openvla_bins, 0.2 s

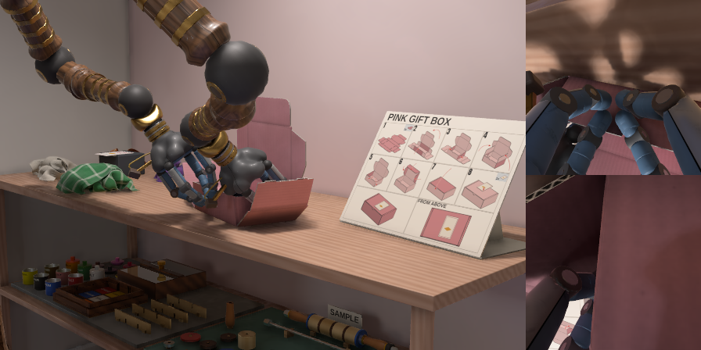R 39 73 1733, 66 63 41, 9 -61 79, 2, tips 0 -9 177, 10 3 177, 0 13 179, -11 0 177. L -141 52 1741, 58 81 9, -78 51 37, 14, tips 0 17 179, 16 0 179, 0 -16 179, -17 0 179. Base. Camera 373, 0 -99 -15

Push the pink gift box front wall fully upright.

128 128 128 128 128 128 0 128 128 128 128 128 128 128 128 128 128 128 128 130 128 129 128 128 128 18 128 128 128 128 128 128 128 128 128 128 128 128 128 128 128
